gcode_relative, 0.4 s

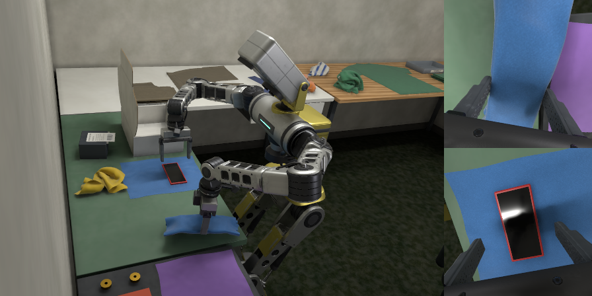R 384 -192 84, 0 18 -98, 100 -1 0, 100. L 405 195 76, 5 -2 -100, 29 96 0, 72. Base. Camera 790 1038 895, -38 -78 -50, -92 38 11

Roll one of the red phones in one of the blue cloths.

T2 G91 G1 X1.7 Y20.1 Z-1.2 A0.1 B0.0 C13.1 S66.1
